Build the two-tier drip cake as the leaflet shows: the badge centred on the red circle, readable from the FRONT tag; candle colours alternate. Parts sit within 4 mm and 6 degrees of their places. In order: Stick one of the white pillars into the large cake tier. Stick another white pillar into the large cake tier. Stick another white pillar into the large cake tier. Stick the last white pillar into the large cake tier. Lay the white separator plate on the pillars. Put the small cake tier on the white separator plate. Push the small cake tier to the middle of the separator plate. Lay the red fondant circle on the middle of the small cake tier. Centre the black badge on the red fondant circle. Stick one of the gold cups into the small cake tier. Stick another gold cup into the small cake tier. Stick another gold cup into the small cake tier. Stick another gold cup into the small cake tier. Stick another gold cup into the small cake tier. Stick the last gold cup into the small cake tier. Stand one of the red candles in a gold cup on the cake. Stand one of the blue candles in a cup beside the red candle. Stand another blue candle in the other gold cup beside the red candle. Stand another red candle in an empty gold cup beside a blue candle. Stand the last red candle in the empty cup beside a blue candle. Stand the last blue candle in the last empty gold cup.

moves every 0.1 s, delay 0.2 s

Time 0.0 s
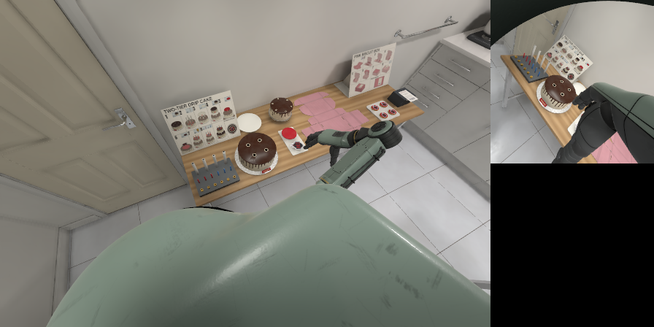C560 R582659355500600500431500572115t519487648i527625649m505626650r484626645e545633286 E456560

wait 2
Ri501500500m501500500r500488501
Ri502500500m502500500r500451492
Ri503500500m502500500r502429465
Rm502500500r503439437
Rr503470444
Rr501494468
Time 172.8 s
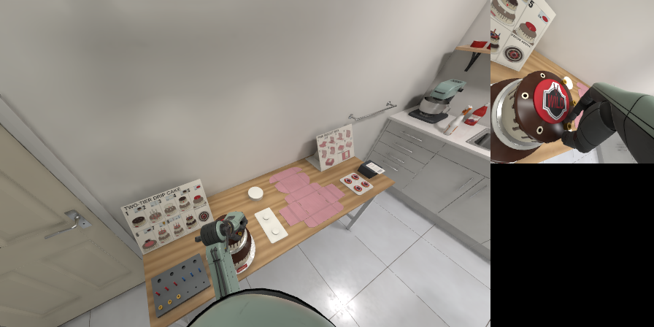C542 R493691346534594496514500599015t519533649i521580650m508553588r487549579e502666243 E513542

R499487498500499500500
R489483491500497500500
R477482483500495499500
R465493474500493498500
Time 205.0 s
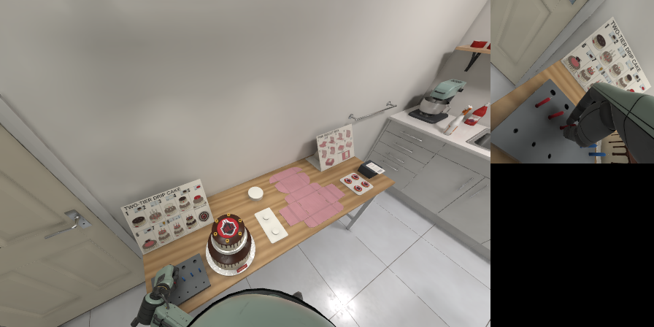C542 R416740309523597512452500588000t520543648i522565650m508552586r487549576e498666242 E513542

R500492500t500504499m500500497r500501497
R500485500
R501476501
R505463505500501500500
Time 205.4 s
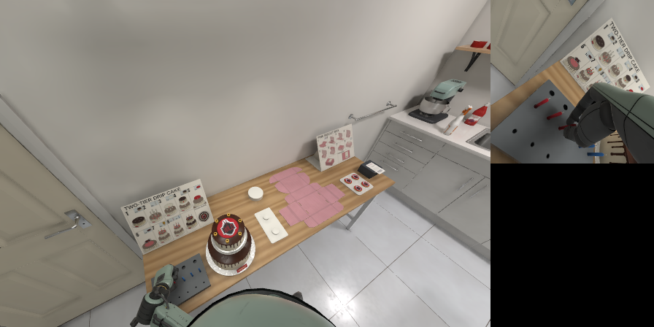C542 R416738309523597512452500588000t520543649i522565651m508552582r487549573e499666242 E513542

R509454510499501501500
R516451517498501502500
R522453524498502502500
R526456529498502503500
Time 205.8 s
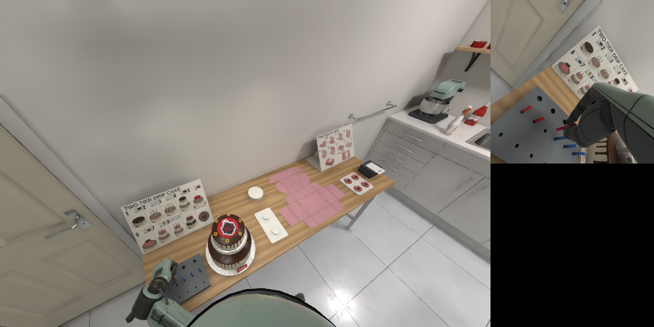C542 R419721312521597511453500588000t520543649i522565651m508552582r487549572e502666241 E513542

R529460532498502503500
R532463534499502503500
R533465535500502503500
R535467535500501503500
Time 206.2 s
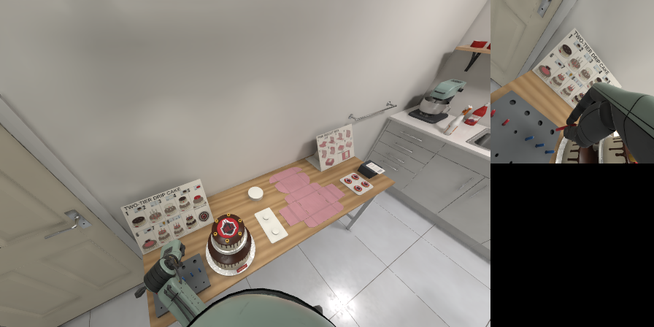C542 R431702325516598508455500589000t519543649i522565651m508552582r487549572e502666241 E513542

R537469534501501503500
R538471533502501502500
R540474533502500501500
R543478532502500499500
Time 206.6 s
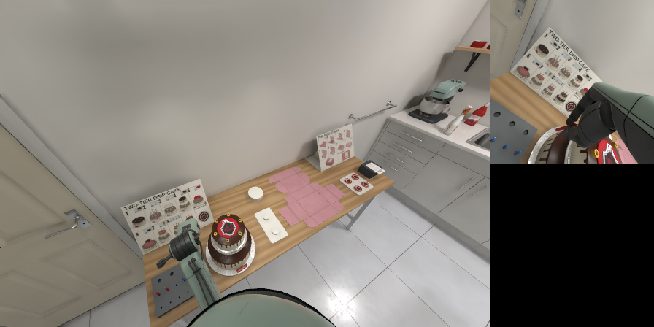C542 R447687340510599508457498590000t519543649i522565651m508552582r487549572e500666245 E513542

R546483529502500497500
R549489526502499495500
R550494523502498493500
R545498519501498493500
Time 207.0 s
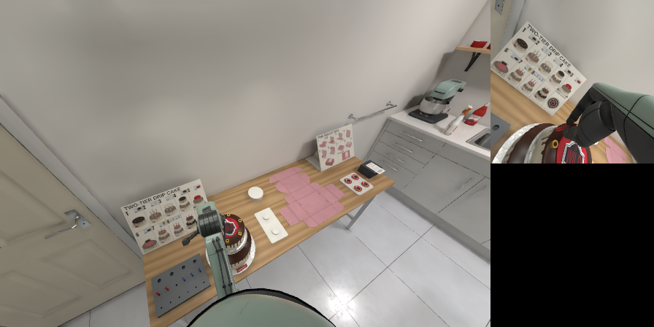C542 R466678354512599511456496590000t519543649i522565651m508552582r487549572e499665252 E513542

R537500515500498493500
R525502509500499495500
R515502505501500497500t501505499i500496499
R506500502501500498500
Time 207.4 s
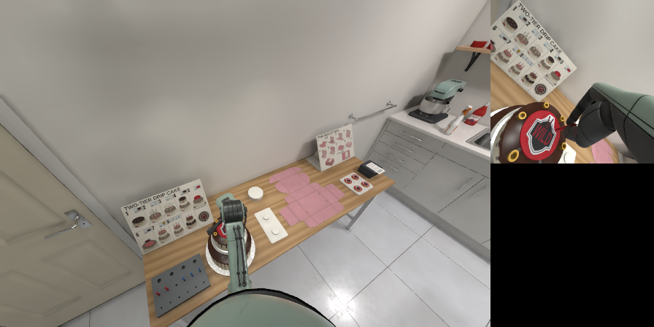C542 R485677362521597512452499588000t519543649i522565651m508552582r487549572e501664257 E513542

R502500500
R500500500
hold
hold
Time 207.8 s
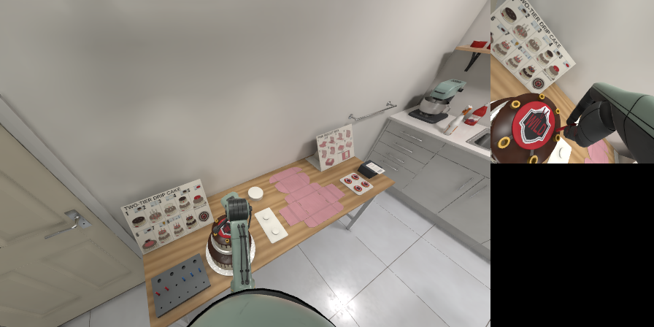C542 R488678362523597513452500588000t520543649i522565651m508552582r487549572e501664257 E513542

R502500500
R505501500502500501500
R510502500504500503500
R513503500505500503500
R511503500504500502500
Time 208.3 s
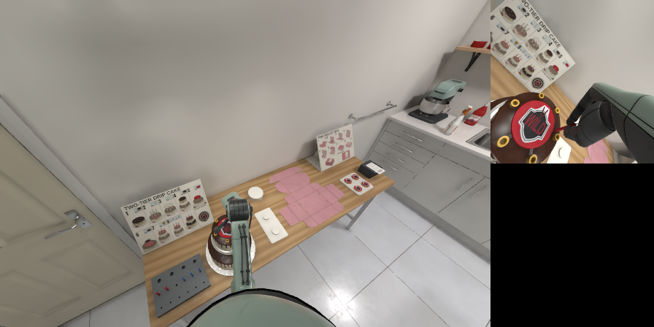C542 R490678363522597515452497588000t520543649i522565651m508552582r487549572e502665255 E513542

R506502500503500502500
R503504500
R500506500
R500508500
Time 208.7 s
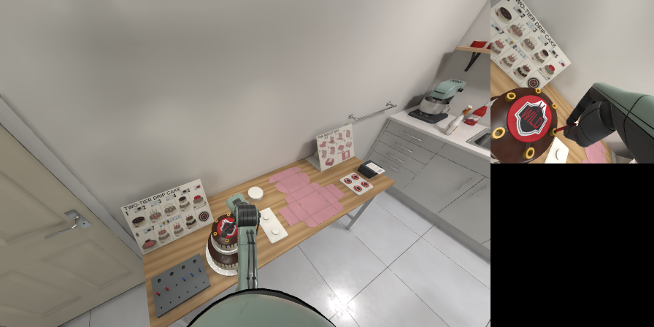C542 R493679363518596520453491588000t520543649i522565651m508552582r487549572e503665251 E513542

R500508500
R500506500
hold
R500500500
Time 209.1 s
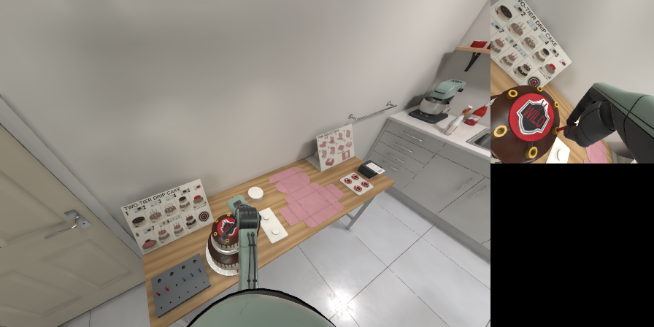C542 R493683363518596520453491588000t520543649i522565651m508552582r487549572e503665250 E513542

hold
Rt501503499i501496498
Rt500501500i500499500
Rt500499500i500501500
hold
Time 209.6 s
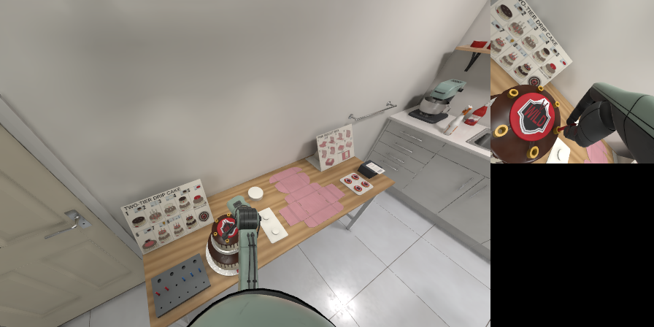C542 R493683363518596520453491588000t520543649i522566651m508552582r487549572e503665249 E513542

Rt500499500i500501500
Rt500499500
Rt500497500i499503500
Rt500493500i499508499m500500502r500500502
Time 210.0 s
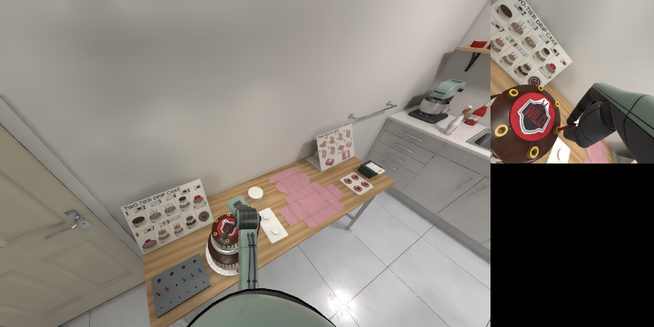C542 R493683363518596520453491588000t520542649i522567651m508552582r487549572e503665249 E513542

Rt500491500i499511499m500500505r500499505
Rt500491500i499511499m500500503r500499506
Rt500495500m500500503
Rt500499500m500500503r500500503
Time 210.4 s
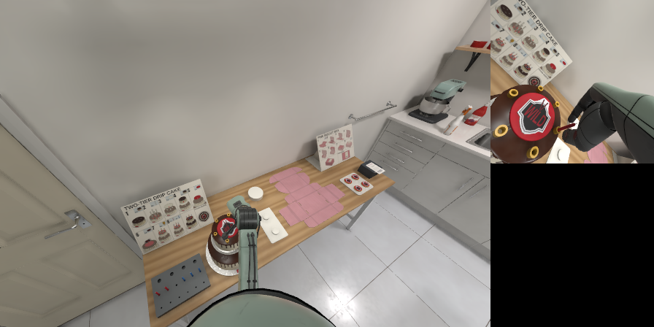C542 R493683363518596520453491588012t519533649i521577650m508552585r487549577e503665249 E513542

Rt500501500
R500496500m500500503
R500492500
R500485500i500499500
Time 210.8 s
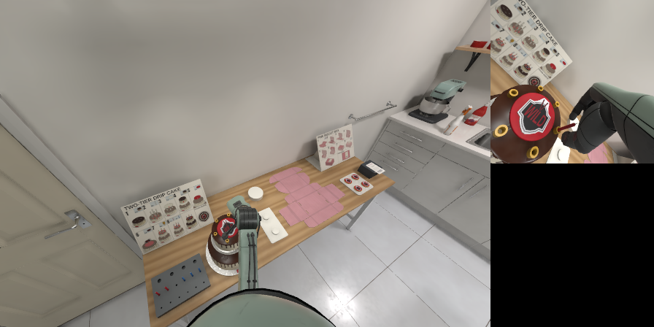C542 R493682363518596520453491588015t519532649i520580650m508552588r487548580e503665250 E513542

R498477499
R488471493498503500500
R476471485497506501500
R465488477496509502500
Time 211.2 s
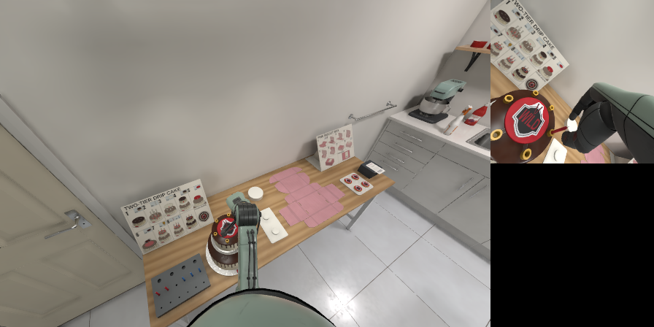C542 R491673362518597519454492588014t519532649i521580650m508552589r487549580e502665254 E513542

R457508472495510502500
R455522471495510502500
R457529472495510502500
R461533473496510501500
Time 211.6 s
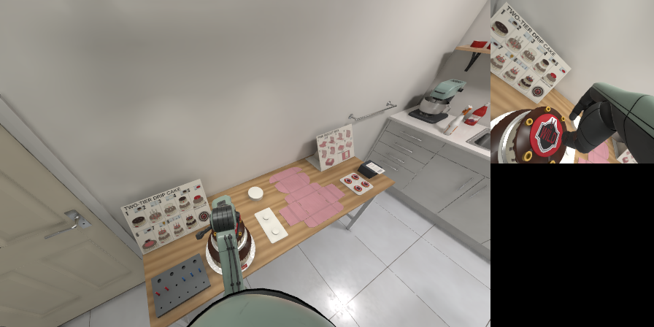C542 R474674350518598510468496595014t519532649i521580650m508552589r487549580e500665249 E513542

R464536474497509500500
R467540475498509500500
R469543476498509499500
R472546477499509498500
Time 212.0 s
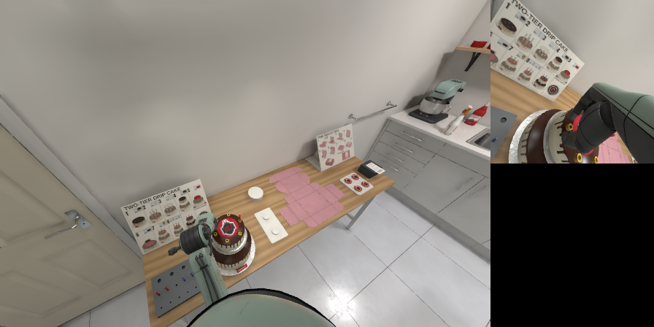C542 R457690338519598503483501598014t519532649i521580650m508552589r487549580e501666242 E513542

R476548478500509498500
R479550479501509497500
R481550482501508497500
R487545487501506498500
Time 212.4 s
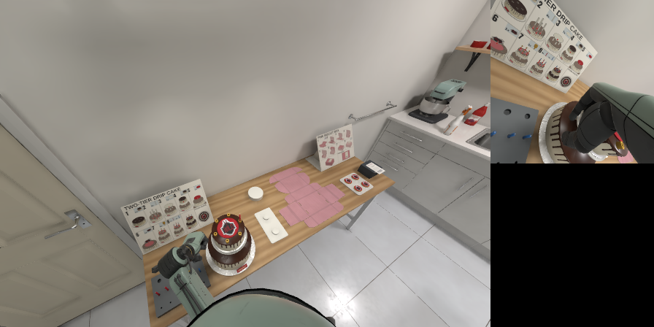C542 R446711328524597500497501600014t519532649i521580650m508552589r487549580e501666241 E513542

R492538492
R496527496500501500500
R499516499
R501507500500500501500
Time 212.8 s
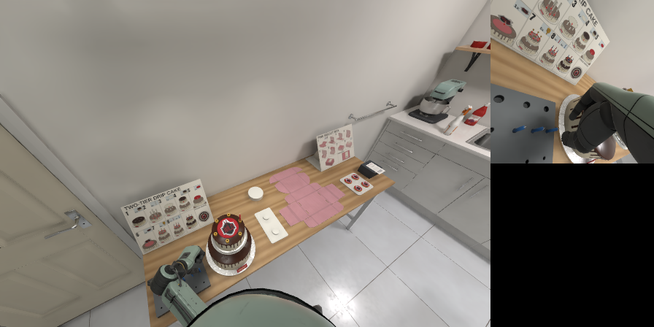C542 R442728324527596499503500600014t519532649i521580650m508552589r487549580e499666242 E513542

hold
R500500500
hold
Rt500502500
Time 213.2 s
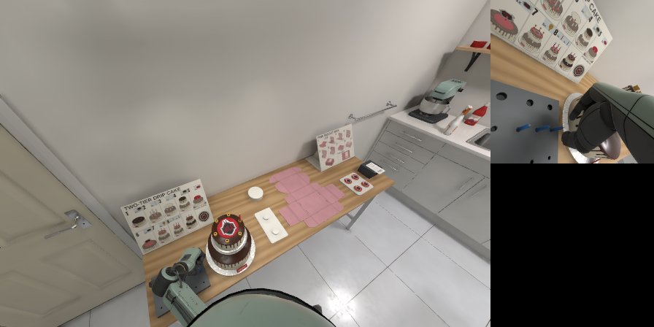C542 R442730324526597499503500600014t519532649i521580650m508552589r487549580e499666242 E513542

R500504500t500505500i500496500
R500509500t500505500
R500516500t500505500i500496500
R500521500t500504500i500496500
R500518500t500504500i500496500
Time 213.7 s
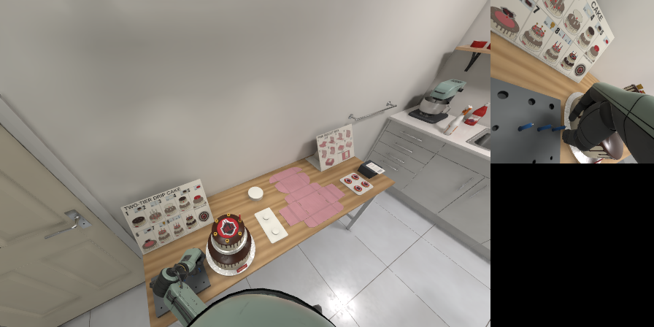C542 R442735324526597499503500600007t519537649i521576650m508552589r487549580e499666243 E513542

R500511500t500504500i501496500
R500505499t500504500i501496500
Rt500504500i501496500
R500500500t500504500i500496500
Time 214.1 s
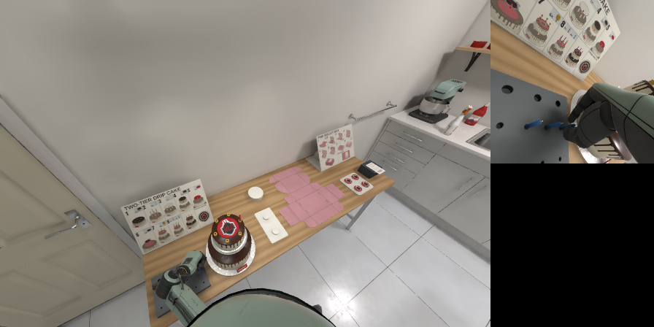C542 R442740324526597499503500600001t520542649i522571650m508552589r487549580e498666243 E513542

Rt500505500i500496500
Rt500505500i500496500
Rt500503499i500497499m500500499
Rt501503498i501496498m500500497r500500497
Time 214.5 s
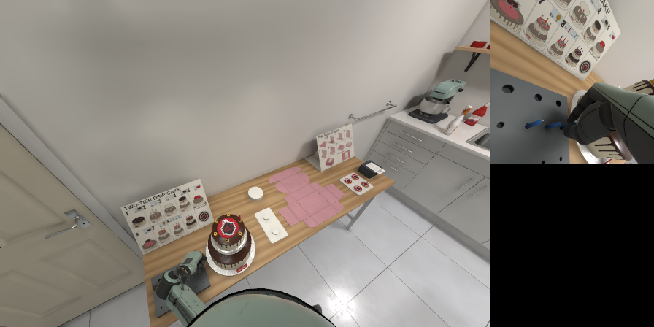C542 R442740324526597499503500600000t519546649i522569651m508552590r487549580e498666243 E513542

Rt501505498i501494498m500499496r500500496
R500497500t500507499i501494499m500500496
R500492500m500500496r500500497
R500484500m500500497r500501497
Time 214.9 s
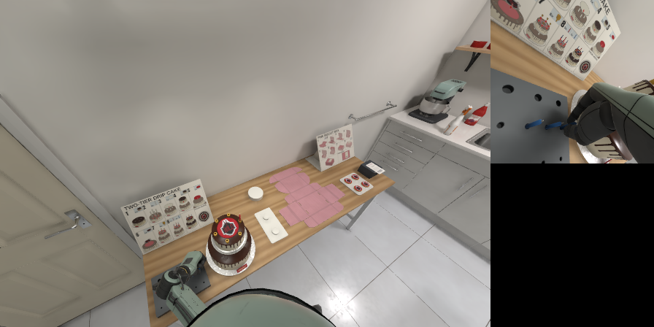C542 R442740324526597499503500600000t520546649i522568650m508552586r487549576e498666243 E513542

R500475500t501506498m500500497
R502463503500499501500
R504452507499498502500
R508447512498497503500
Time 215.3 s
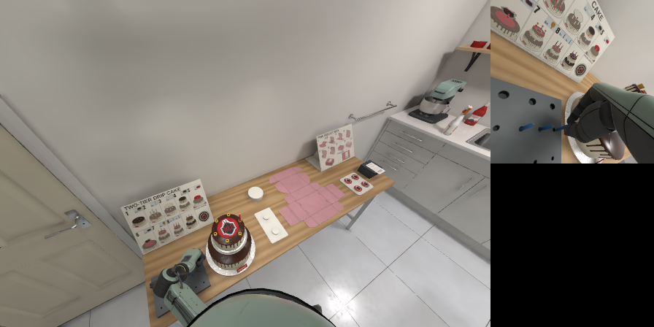C542 R443728324525597500502500600000t519547649i522568651m508552582r487550573e500666242 E513542

R511445517498495505500
R514446522498493506500
R516449525499492507500
R519451527500491507500
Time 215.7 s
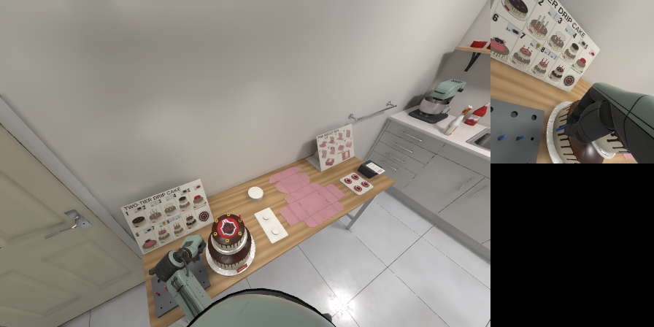C542 R447705331517598499494502600000t519546649i522568651m508552582r487550573e501666242 E513542

R522454529500490506500
R526458532501489504500
R531465534503488501500
R537476535504487496500
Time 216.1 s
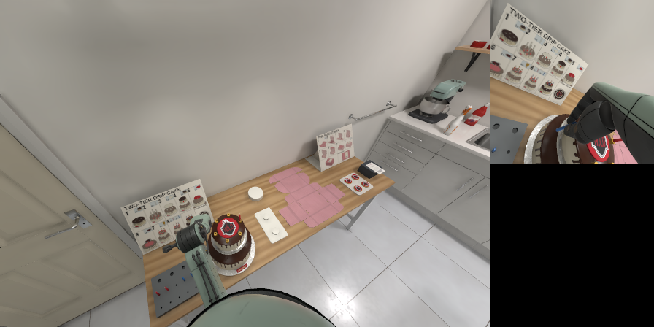C542 R456684344508600501478501598000t519546649i522568651m508552582r487550573e499666248 E513542

R540487534504486492500
R538496529504488490500
R532501523503490490500
R522502516502493493500
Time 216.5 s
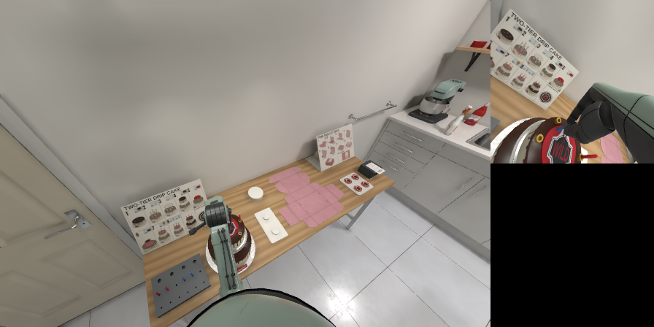C542 R473677359516598508459499591000t519546649i522568651m508552582r487550573e498664257 E513542

R513502509502496496500
R506501504
hold
R500500500500500499500
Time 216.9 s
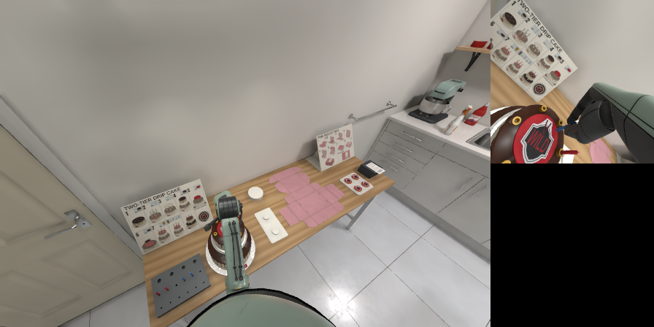C542 R480678364522597512452500588000t519546649i522568651m508552582r487550573e499664260 E513542

hold
hold
R499500502502500501500
R499501505503500502500
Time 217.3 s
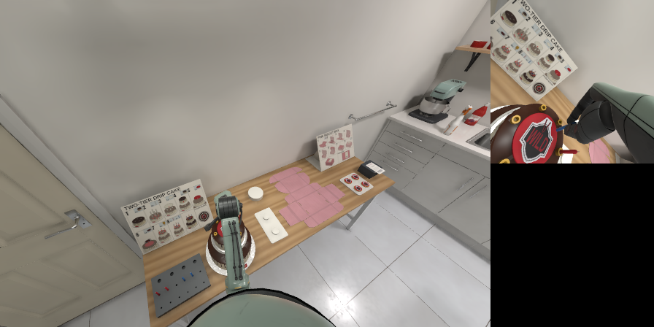C542 R480678364523597512452500588000t519546649i522568651m508552582r487550573e499664260 E513542

R499502509505500503500
R498504512506500504500
R498504510505500503500
R499502507504500502500
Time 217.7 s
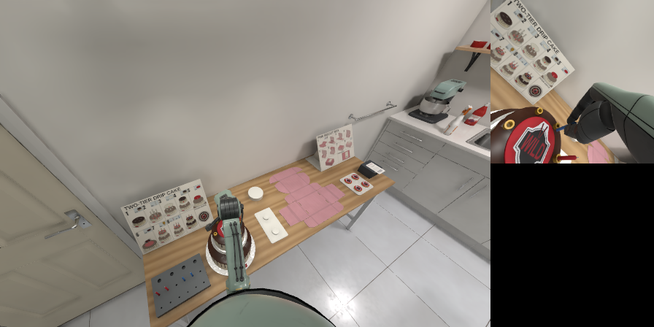C542 R479679368519596518453492588000t519546649i522568651m508552582r487550573e500664258 E513542

R500503503
R500506501
R500508500
R500508500
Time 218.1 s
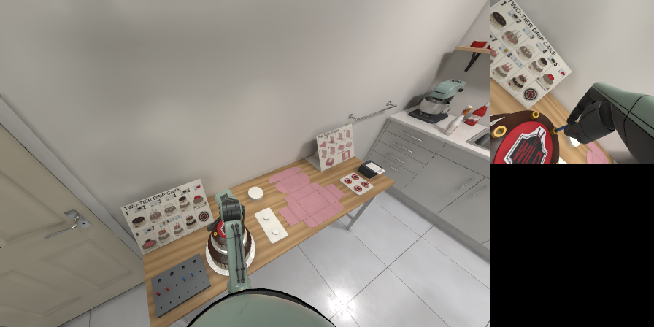C542 R479681370517596522453489587000t519546649i522568651m508552582r487550573e500664257 E513542

R500505500
hold
hold
hold
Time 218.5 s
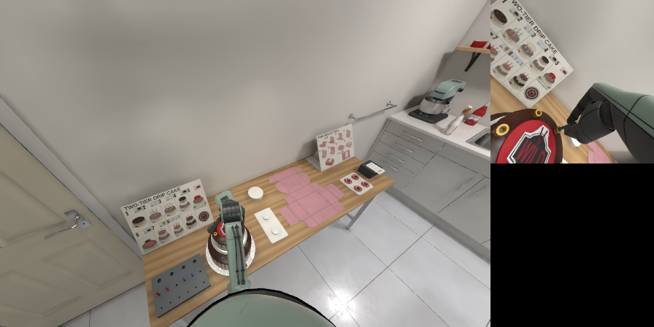C542 R479683370517596522453489587000t519546649i522568651m508552582r487550573e500665256 E513542

Rt500502499i500497499
Rt499500500i500499500
Rt500499500i500501500
hold
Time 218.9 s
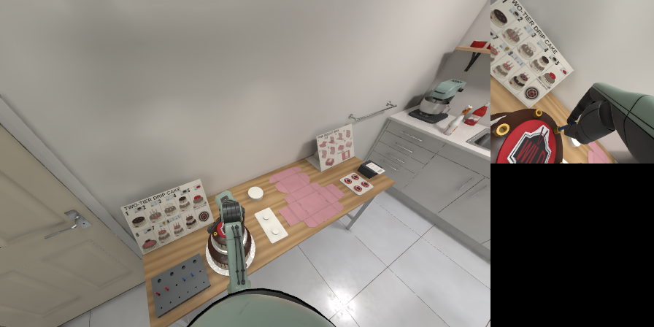C542 R479683370517596522453488587000t519545649i522568651m508552582r487550573e500665256 E513542

Rt501499500i500501500
Ri500502500
Rt500495500i499505500
Rt500492499i499507499m500500503r500499503
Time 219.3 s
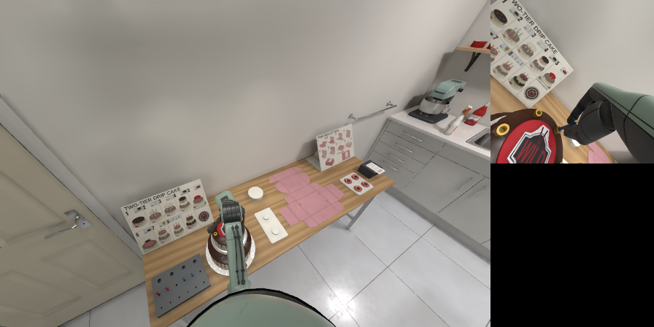C542 R479683370517596522453489587000t520544649i522570651m508552582r487550573e500665256 E513542

Rt500490499i499509499m500499504r500499505
Rt500492500m500499504r500499505
Rt500495500m500499504
Rm500500503r500500502
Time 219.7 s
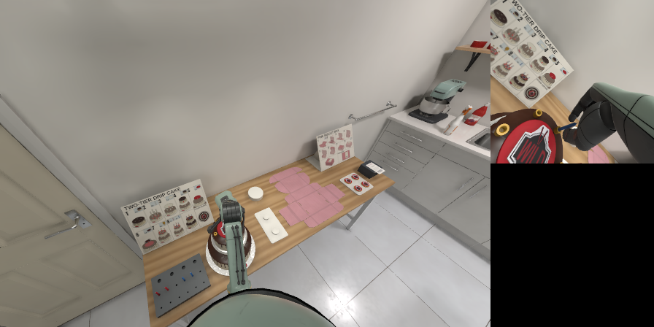C542 R479683370517596522453489587011t519535648i521578650m508551585r487548578e500665256 E513542

R500498500
R500495500m500501502
R500488500
R500480500
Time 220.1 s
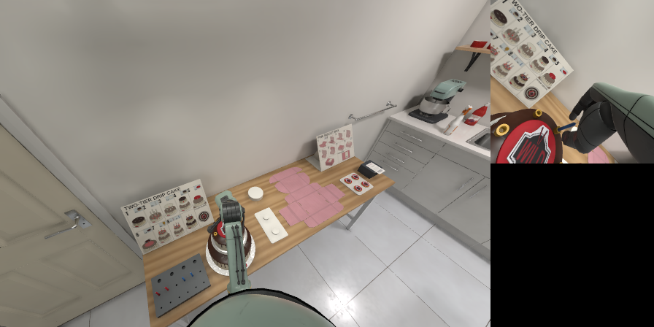C542 R479682370517596522453489587013t519533648i521580650m508551588r487548579e500665256 E513542

R494475494499501500500
R484474483498503499500
R475487473497505499500
R469509467497507499500
